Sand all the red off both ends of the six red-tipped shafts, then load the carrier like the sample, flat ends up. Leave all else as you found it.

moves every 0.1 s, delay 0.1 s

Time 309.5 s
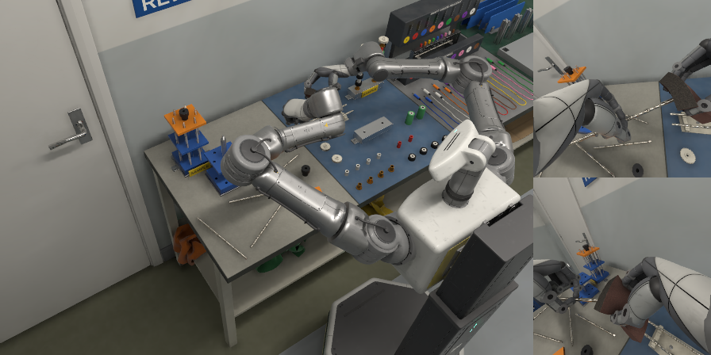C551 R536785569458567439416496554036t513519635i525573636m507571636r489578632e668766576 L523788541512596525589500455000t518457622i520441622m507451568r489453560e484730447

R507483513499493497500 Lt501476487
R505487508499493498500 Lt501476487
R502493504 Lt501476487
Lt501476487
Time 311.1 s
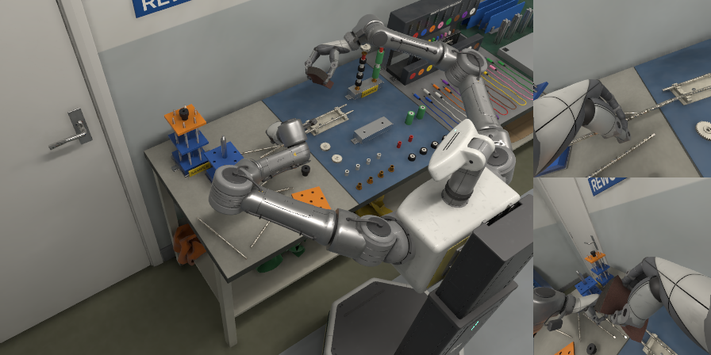C551 R538768574467568434411500546036t513519635i525573636m507571636r489578632e661758575 L512827548523596516559499419000t518457622i520441622m507451568r489453560e474757442

L496539501501505500500t501476487e498529504
L500528500t501476487e498523503
L500519499t501476487e500515504
L500509499501500500500t501476487
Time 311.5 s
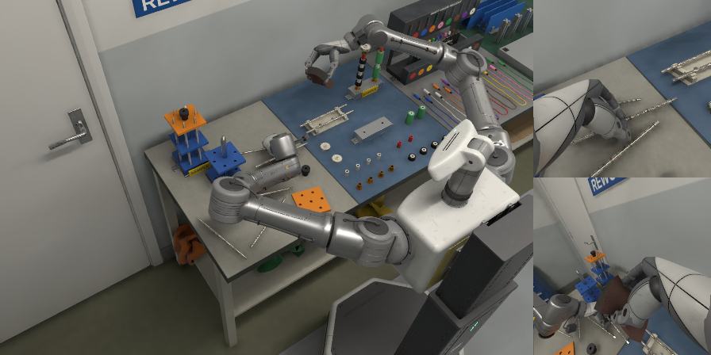C551 R538767574467568434411500546036t513519635i525573636m507571636r489578632e661759575 L511840549524596516555499417000t518457622i520441622m507451568r489453560e473765443

Lt501476487
Lt501476487
Lt501476487
Lt501476487
Lt501478489i504521486
Lt500490496i502510495
Lt500501500i500501500
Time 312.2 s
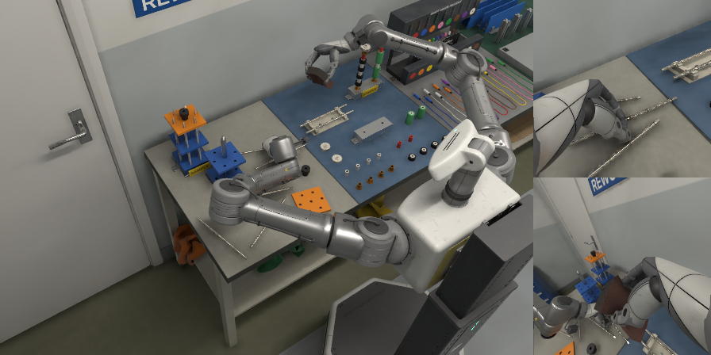C551 R538767574467568434411500546036t513519635i525573636m507571636r489578632e661758575 L511841549524596517555500417000t518457621i520441622m507451568r489453560e473767443

Li500499500
Lt500501500
Lt500501500i500498500
Lt499502500i499498500
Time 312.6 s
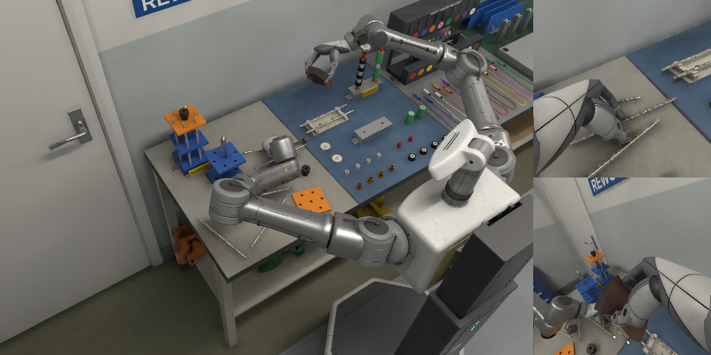C551 R538768574467568434411500546036t513519635i525573636m507571636r489578632e661758575 L511841549524596516555500417000t518459621i520440622m507451568r489453560e473767443

Lt499506500i499494500m500501502r500501502
Lt498509501i498491501m500501506r500502505
L501500499t498510501i498491501r500503507
Lt498509501i498492501m500500507r500502507
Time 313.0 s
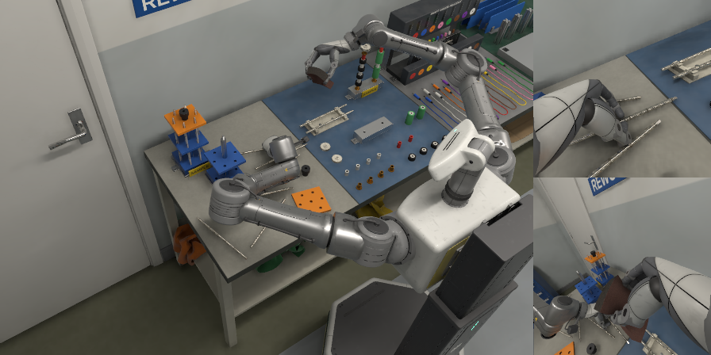C551 R538768574467568434411500546036t513519635i525573636m507571636r489578632e661758575 L511841549524596516555500417003t518463621i519435622m507452570r489455562e473767443

Lt499507501i499494502m500500506r500501506
Lt500501501i500499501m500501506r500500504
Lt500492499i501508498m500501502r500500501
Lt502483495i503516494m500500497r500500497
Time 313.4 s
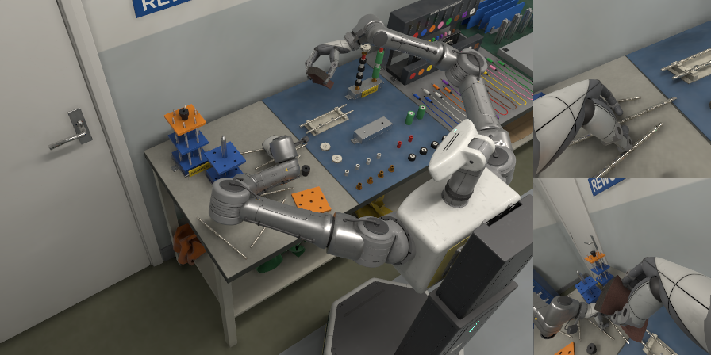C551 R538767574467568434411500546036t513519635i525573636m507571636r489578632e661758575 L511841549524596517555500417012t516469622i518429623m507453579r489457571e473767443

Lt502478493i504520491m500500496
L501490496500502500500t499505502i499495503m499500502r500500502
L501477492499504501500t498510504i497490505
L501476489499505501500t498512504i497489505
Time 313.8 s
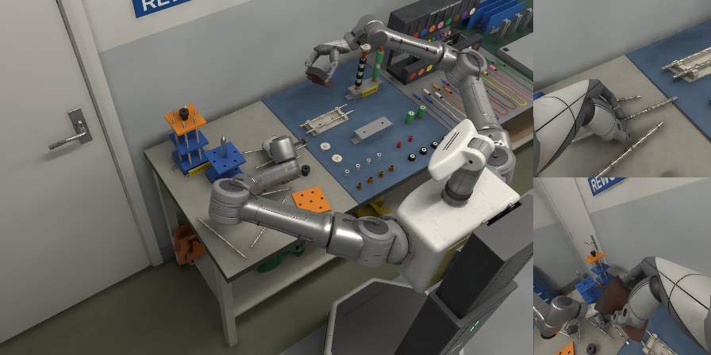C551 R538768574467568434411500546036t513519635i525573636m507571636r489578632e661758575 L511840548525596516555500416000t518458620i521439620m507453576r489457568e473766442

Lt499505501i499495501
L501498497500502500500i500500499
Lt500499499i500502499
hold
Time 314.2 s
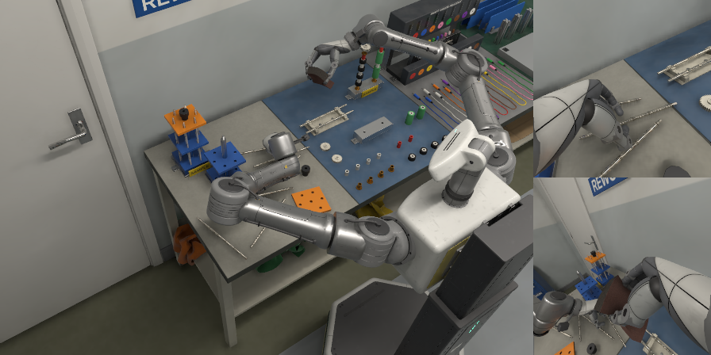C551 R538767574467568435411500546036t513519635i525573636m507571636r489578632e661758575 L511834545524596514551500414010t517468623i518430624m506453580r489457572e473761439

Lt500499500
L501499498
L501497490499506501500
L502495478498512502500
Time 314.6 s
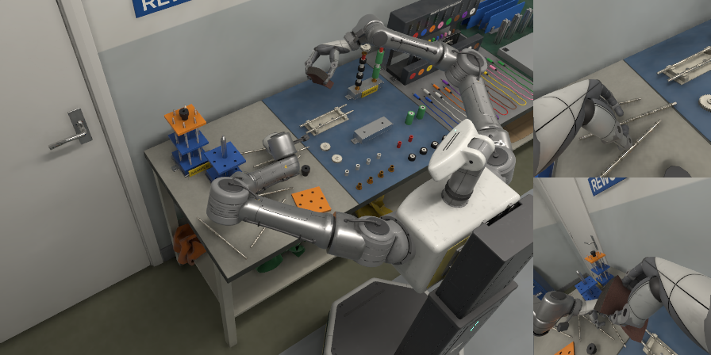C551 R538767574467568434411500546036t513519635i525573636m507571636r489578632e661758575 L511835545525596514550500413009t517467622i518431624m506453580r489457572e472761438

L502493470498517503500
L503494466498519503500
L503495465497519503500
L503495466497519503500
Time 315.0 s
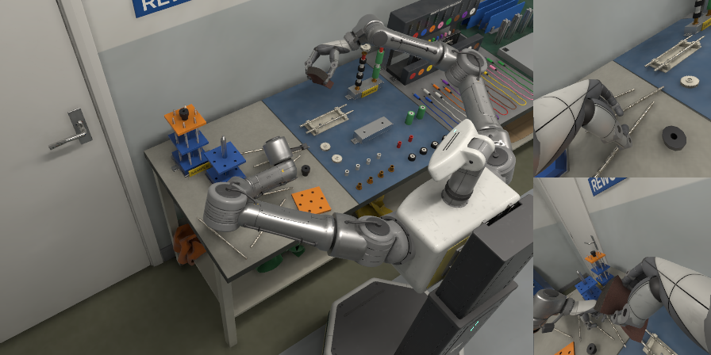C551 R538767574467568434411500546036t513519635i525573636m507571636r489578632e661758575 L512833535523597507531499405009t517467622i518431624m506453580r489457572e471756430

L503496466498520504500e503478479
L503496465498520504500
L503496465498520504500
L504495465498519504500
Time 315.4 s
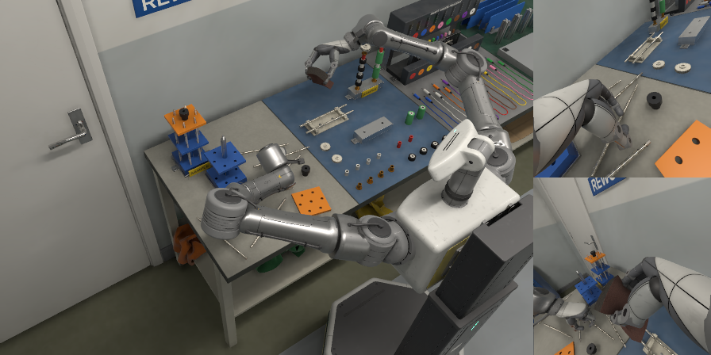C551 R538768574467568434411500546036t513519635i525573636m507571636r489578632e661759575 L513831520518598498504497400009t517467622i518431624m506453580r489457572e472748419

L504496465498519504500
L504496465499520504500
L504496465499520504500
L504495465499519504500
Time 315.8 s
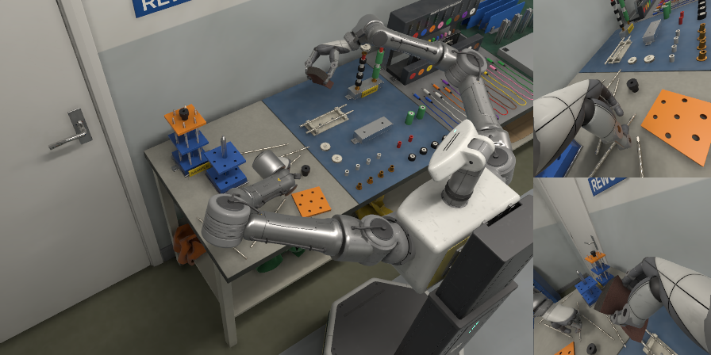C551 R538767574467568434411500546036t513519635i525573636m507571636r489578632e661759575 L513830506511599493478496403009t517467622i518431624m506453580r489457572e474741410

L504496468499517504500
L503497472499515503500
L503498482499510502500e503495493
L502499492e501496500
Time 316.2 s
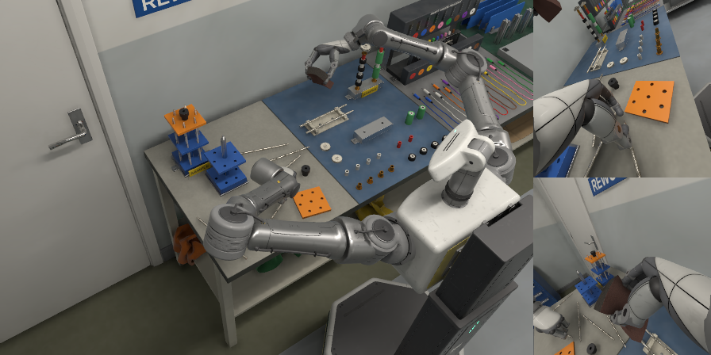C551 R538767574467568434411500546036t513519635i525573636m507571636r489578632e661759575 L514829493504600491455494411009t517467622i518431624m506453580r489457572e477739400

Le500497505
hold
L501499500
hold
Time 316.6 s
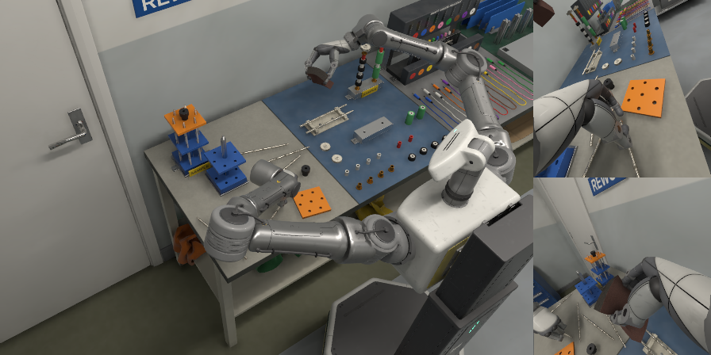C551 R538768574467568434411500546036t513519635i525573636m507571636r489578632e661759575 L515829491503600491452493413009t517467622i518431624m506453580r489457572e477737399

B499506503
B497518508
B495533515
B492546522
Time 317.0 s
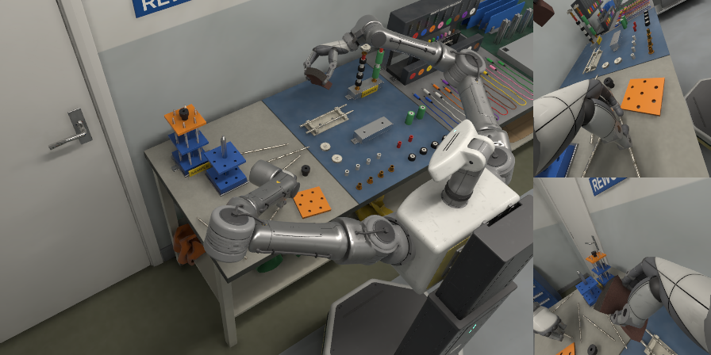C551 R536768572467567434411500545036t513519635i525573636m507571636r489577632e658758573 L513828489502599490453492412009t517467622i518431624m506453580r489457572e475737396

B490555527
B489561529
B489562529
B490559528
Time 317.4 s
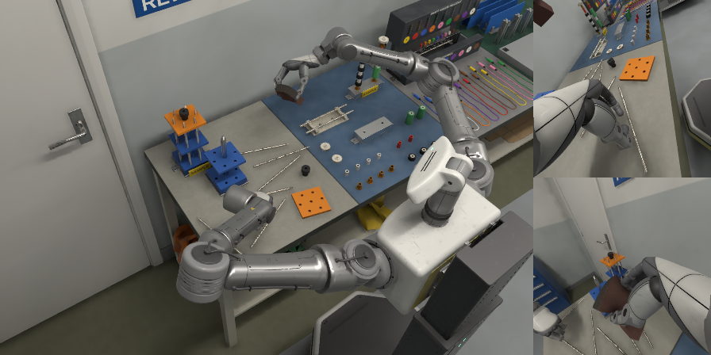C551 R509767549472568432408500538036t513519635i525573636m507571636r489578632e632758560 L492829465504599491459493409009t517467622i518431624m506453580r489457572e463737370

B491552525
B493541520
B495527513
hold
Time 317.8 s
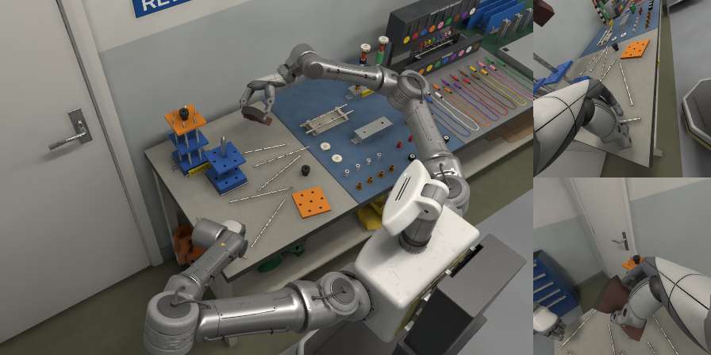C551 R483767523478568430405501531036t513519635i525573636m507571636r489578632e604759544 L473829438505600491466493406009t517467622i518431624m506453580r489457572e450737341

hold
hold
hold
hold
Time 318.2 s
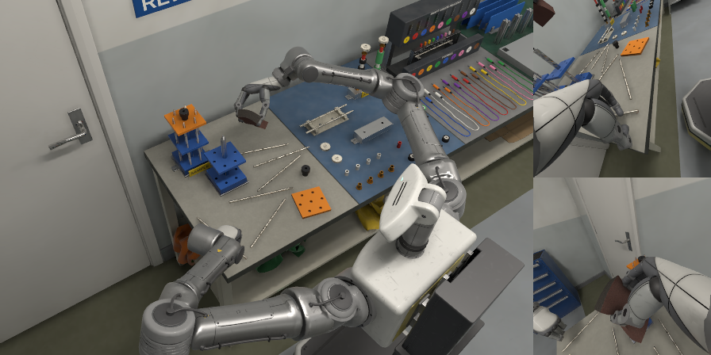C551 R483768524477568430405500531036t513519635i525573636m507571636r489578632e604759543 L473828438504599491466493406009t517467622i518431624m506453580r489457572e450737341

hold
hold
hold
hold
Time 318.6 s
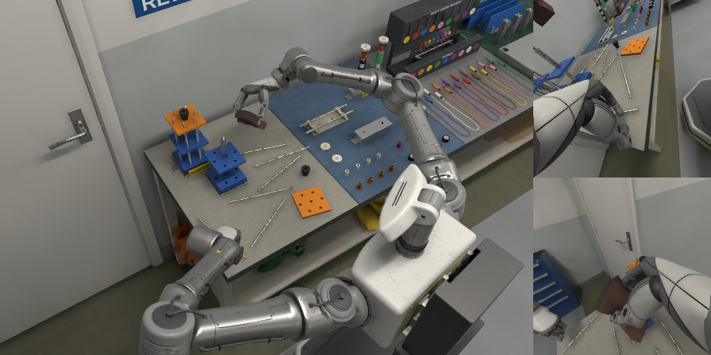C551 R482767522478568430405500531036t513519635i525573636m507571636r489578632e604758543 L472829437504600491466493406009t517467622i518431624m506453580r489457572e450737340

L501500500
R501500499e499499500 Le497496505
Re499496501 Le496493507
Re500493501 Le495490509
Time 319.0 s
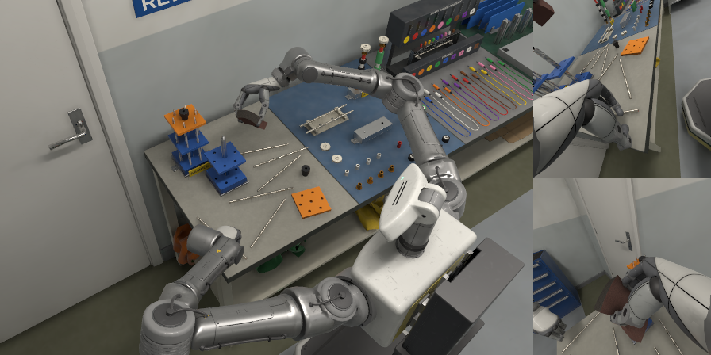C551 R483768522477568430405500531036t513519635i525573636m507571636r489578632e604758543 L472829437504599491466493406009t517467622i518431624m506453580r489457572e450737341

Re500493501 Le494490509
Re500492501 Le493490509
Re500491501 Le493490509
Re500491501 Le494491509
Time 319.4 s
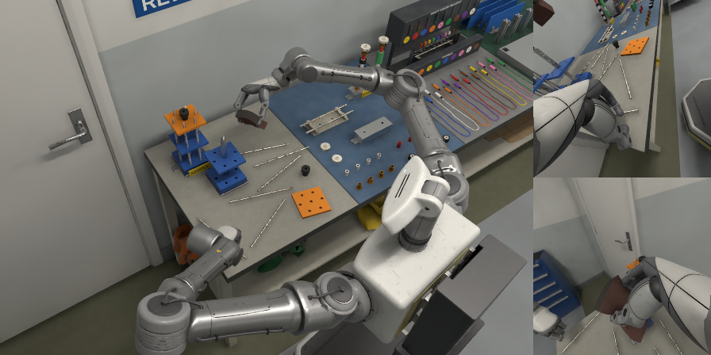C551 R483768523477568430405500531036t513519635i525573636m507571636r489578632e605755544 L472829437504599491466493406009t517467622i518431624m506453580r489457572e448733343

Re500492501 Le494492508
R502499499e499494501 Le495494507
Re499495500 L502498500e496495506
R501498499e498497500 Le497497504
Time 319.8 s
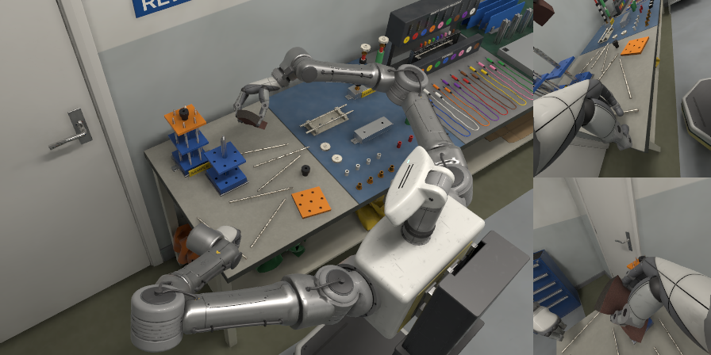C551 R483768522477568430405500531036t513519635i525573636m507571636r489578632e606751544 L472829437504599491466493406009t517467622i518431624m506453580r489457572e446729346

R501498500
L501499499
hold
hold
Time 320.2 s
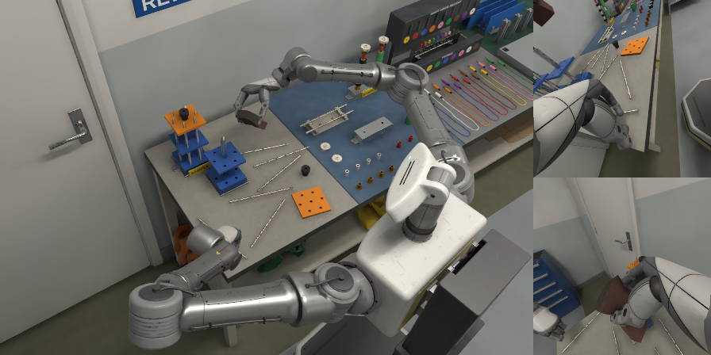C551 R483768522477568430405500531036t513519635i525573636m507571636r489578632e606750544 L472829437504599491466493406009t517467622i518431624m506453580r489457572e445729346

hold
L505501504504499504500
L509502509508498508500
L514504513511497510500
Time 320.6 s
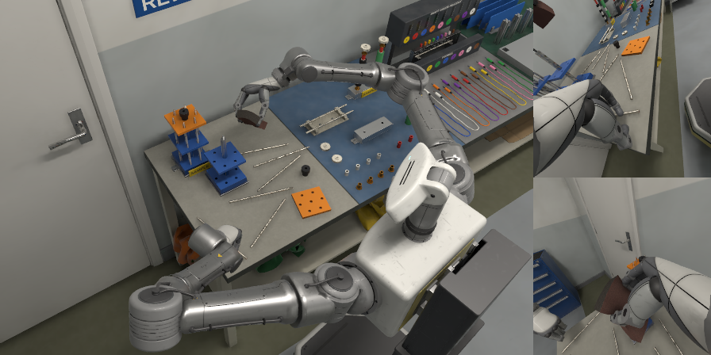C551 R483768523477568430405500531036t513519635i525573636m507571636r489578632e606750544 L474829439499600496468495405009t517467622i518431624m506453580r489457572e445733345

L516504516513497512500
L518505517514498513500
L518504518515498514500
L517504518515498514500e494544513
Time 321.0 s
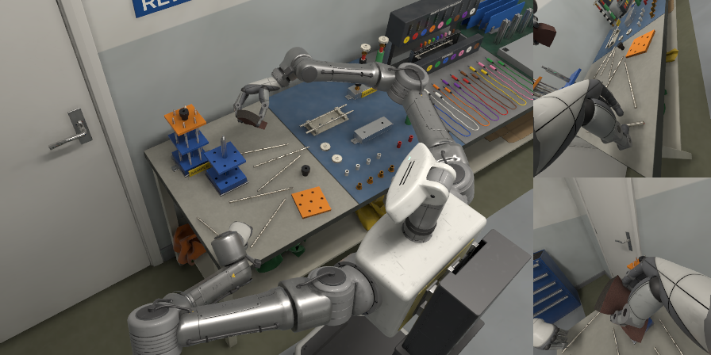C551 R483768522477568430405500531036t513519635i525573636m507571636r489578632e606750544 L478831446484598510471505405009t517467622i518431624m506453580r489457572e442746344

L517504518514499513500e495540519
L516504516512500512500e497538519
L513504513510500510500e499534517
L508501507506500507500
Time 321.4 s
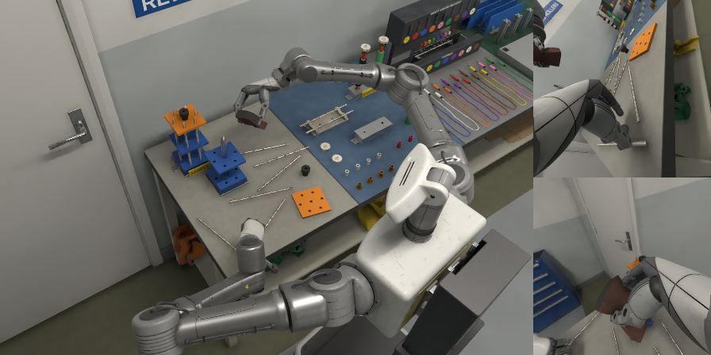C551 R482768523477568430405500531036t513519635i525573636m507571636r489578632e606750544 L483832454466590527470516406009t517467622i518431624m506453580r489457572e440762350

hold
L501499500
hold
hold
Le498491505
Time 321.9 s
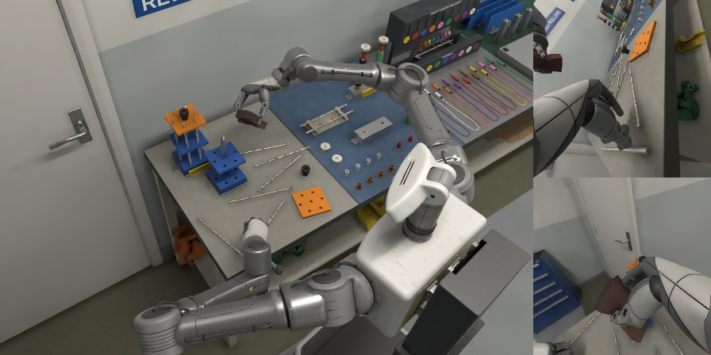C551 R483768522477568430405500531036t513519635i525573636m507571636r489578632e606750544 L484833455463588530469518407009t517467622i518431624m506453580r489457572e440767353

Le496479512
Le496473519
Le496472520
Le497471521
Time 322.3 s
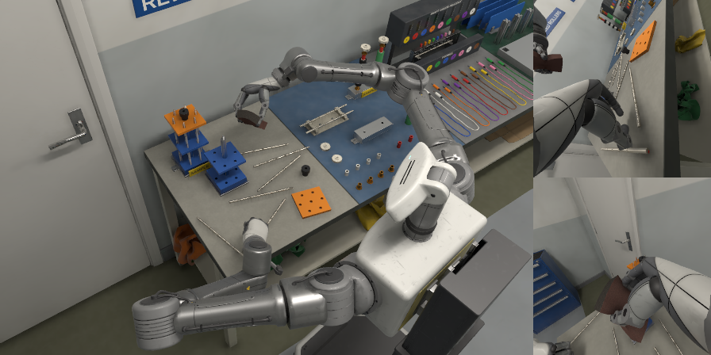C551 R483768522477568430405500531036t513519635i525573636m507571636r489578632e606749544 L484833455462588530469519407009t517467622i518431624m506453580r489457572e439761357

Le499471523
Le500471524
Le500477519
hold
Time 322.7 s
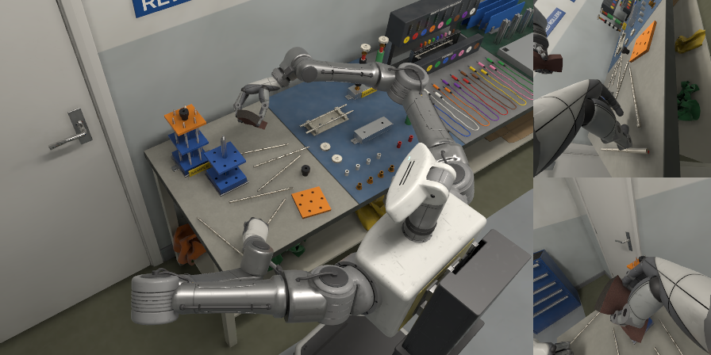C551 R483768522477568430405500531036t513519635i525573636m507571636r489578632e606750544 L484833455462588530469519407009t517467622i518431624m506453580r489457572e438750365

hold
hold
hold
L498498498496499498500
L494496498491498495500
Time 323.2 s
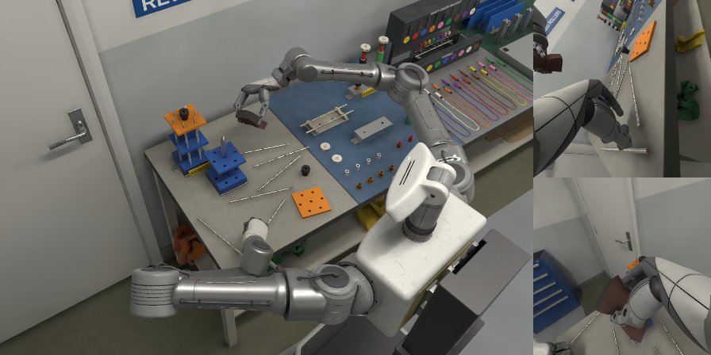C551 R483768522477568430405500531036t513519635i525573636m507571636r489578632e606750544 L484833455463588530469518407009t517467622i518431624m506453580r489457572e439747367

L491495497487498494500e505467506
L490495497484498493500
L489495496483498493500
L489494496483498493500
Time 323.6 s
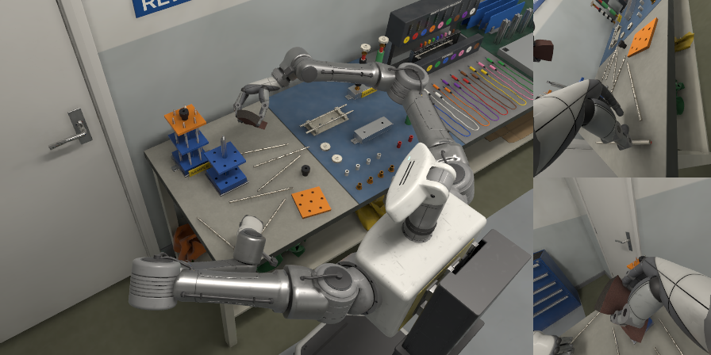C551 R483768522477568430405500531036t513519635i525573636m507571636r489578632e606750544 L481832453469594514473505404009t517467622i518431624m506453580r489457572e440736369

L489494496482499494500e513458521
L489495497482500494500e515458527
L489496497482501494500e519457534
L489496497482502494500e524457540
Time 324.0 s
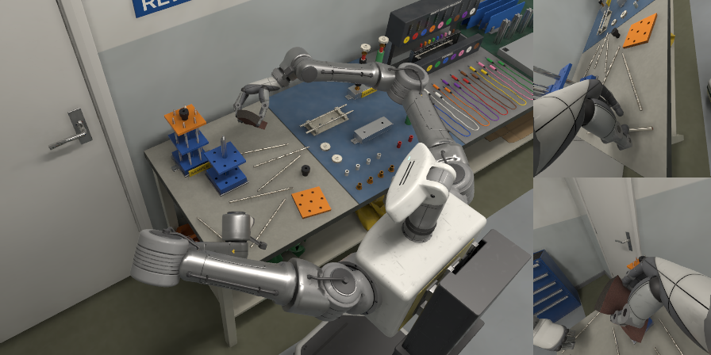C551 R483767522477568430405500531036t513519635i525573636m507571636r489578632e606750544 L476830451479597490473484405009t517467622i518431624m506453580r489457572e445719375

L489496499486503494500e523466536
L488497501490505493500e520475533
L488499503494507492500e517482531
L489501507500509492500e508495521
